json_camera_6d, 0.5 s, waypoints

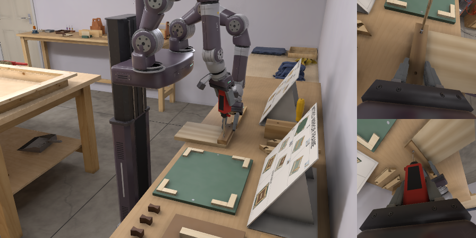R 200 -78 1329, 32 74 59, -63 -30 72, 46. L 233 39 1477, -23 93 -27, -93 -13 33, 39. Base. Camera 659, 0 -92 -39
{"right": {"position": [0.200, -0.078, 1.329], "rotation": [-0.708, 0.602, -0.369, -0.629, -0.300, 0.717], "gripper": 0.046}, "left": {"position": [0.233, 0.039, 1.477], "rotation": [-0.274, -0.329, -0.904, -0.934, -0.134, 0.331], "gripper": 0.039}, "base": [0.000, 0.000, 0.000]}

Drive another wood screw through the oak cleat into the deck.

{"right": {"position": [0.201, -0.072, 1.330], "rotation": [-0.712, 0.597, -0.371, -0.626, -0.298, 0.721], "gripper": 0.036}, "left": {"position": [0.232, 0.040, 1.478], "rotation": [-0.275, -0.326, -0.905, -0.934, -0.133, 0.332], "gripper": 0.000}, "base": [0.000, 0.000, 0.000]}
